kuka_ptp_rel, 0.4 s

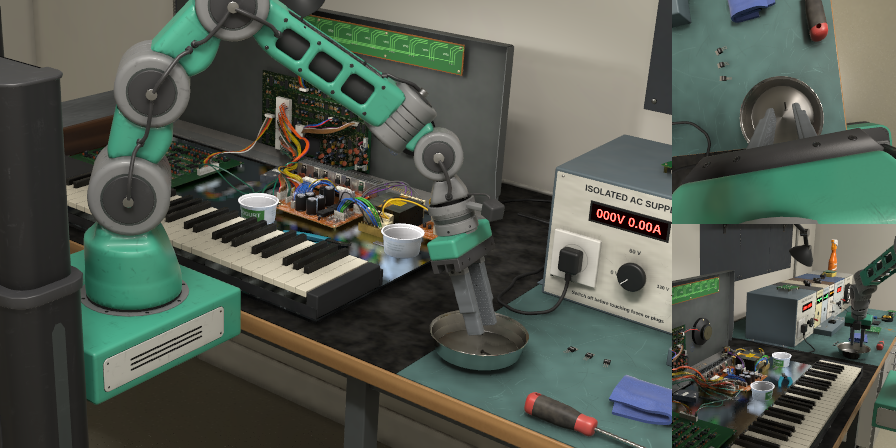R joints 44 13 16 102 16 31 -149, 371 -417 864, 3 -35 -94, -100 -8 0, 30. Torso joints 467. Camera -952 -1167 1612, 73 57 -37, 63 -78 3

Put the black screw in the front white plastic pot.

PTP_REL {A1 0.11, A2 1.56, A3 0.49, A4 -0.81, A5 0.13, A6 -1.11, A7 0.27}
